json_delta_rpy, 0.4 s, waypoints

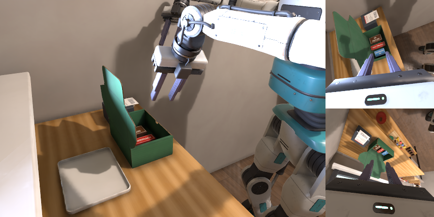R 521 -243 327, 35 57 -74, -88 48 -4, 46. L 561 99 247, 27 -43 -86, -95 -27 -16, 46. Base. Camera 599 721 524, -5 -89 -46, -100 6 0

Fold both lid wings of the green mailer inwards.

{"right": {"position": {"x": 57.8, "y": 10.3, "z": -32.0}, "rotation": {"roll": -18.1, "pitch": 0.8, "yaw": 17.0}}, "left": {"position": {"x": 4.5, "y": -2.0, "z": 3.5}, "rotation": {"roll": -0.1, "pitch": -1.5, "yaw": -2.0}}, "base": {"forward": 0.0, "left": 0.1, "turn_left": 0.0}}
